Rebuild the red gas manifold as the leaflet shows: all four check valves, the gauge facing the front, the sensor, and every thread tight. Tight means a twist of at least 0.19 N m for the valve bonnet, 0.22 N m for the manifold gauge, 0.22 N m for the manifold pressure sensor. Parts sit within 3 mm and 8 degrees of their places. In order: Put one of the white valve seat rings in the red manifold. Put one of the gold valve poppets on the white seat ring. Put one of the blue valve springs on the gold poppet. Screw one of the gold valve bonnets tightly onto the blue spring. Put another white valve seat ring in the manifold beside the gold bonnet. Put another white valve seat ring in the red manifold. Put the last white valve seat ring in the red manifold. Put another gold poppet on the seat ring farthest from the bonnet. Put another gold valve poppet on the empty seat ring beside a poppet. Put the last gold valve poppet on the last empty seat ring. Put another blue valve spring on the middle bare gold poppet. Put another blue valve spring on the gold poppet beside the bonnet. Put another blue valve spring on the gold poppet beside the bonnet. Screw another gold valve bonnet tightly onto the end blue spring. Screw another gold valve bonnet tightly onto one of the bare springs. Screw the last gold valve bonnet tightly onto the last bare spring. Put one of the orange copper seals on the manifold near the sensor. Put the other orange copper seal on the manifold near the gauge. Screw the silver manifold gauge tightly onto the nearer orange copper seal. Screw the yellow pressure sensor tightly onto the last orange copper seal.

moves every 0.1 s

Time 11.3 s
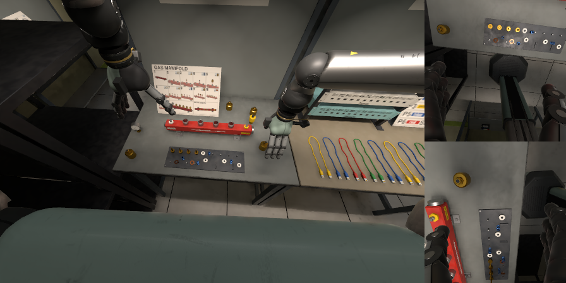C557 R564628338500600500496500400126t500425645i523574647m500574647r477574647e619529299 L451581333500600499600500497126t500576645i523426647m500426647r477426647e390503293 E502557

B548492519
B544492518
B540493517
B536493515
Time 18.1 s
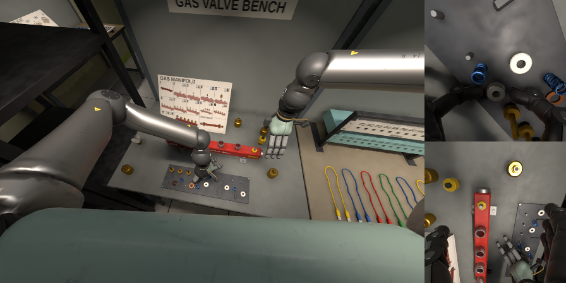C557 R564628338500600500496500400126t500425645i523574647m500574647r477574647e619529299 L490686318500600499427499432032t500526629i523397629m500476631r477397629e430572326 E502557

L501490499m500499500
L502484500
L501481499e500486503
L501482499
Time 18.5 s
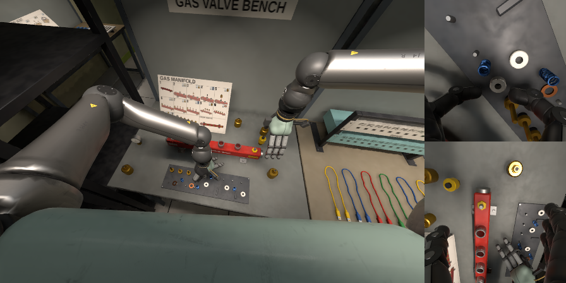C557 R564628338500600500496500400126t500425645i523574647m500574647r477574647e619529299 L491680318500600499427500432032t500525629i523397629m500476631r477397629e430569326 E502557

L501486499
L501492500
L500497499
hold
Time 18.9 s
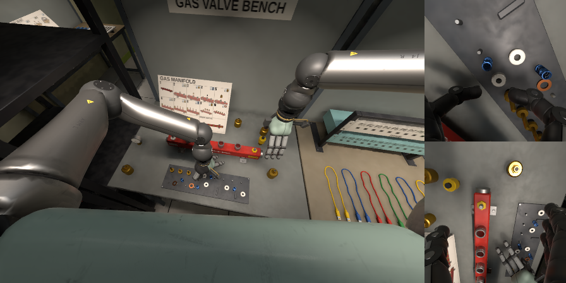C557 R564628338500600500496500400126t500425645i523574647m500574647r477574647e619530299 L492676319500600499427500432032t500525629i523397629m500476631r477397629e430566327 E502557

hold
L497502499
L495506498
L496510498
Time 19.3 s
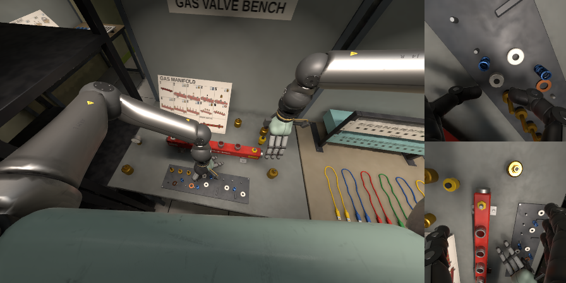C557 R563628338500600500496500400126t500425645i523574647m500574647r477574647e619530299 L491678318500600499427499432032t500525629i523397629m500476631r477397629e430567327 E502557

L498513499
L499515499
L499515499
L499511499
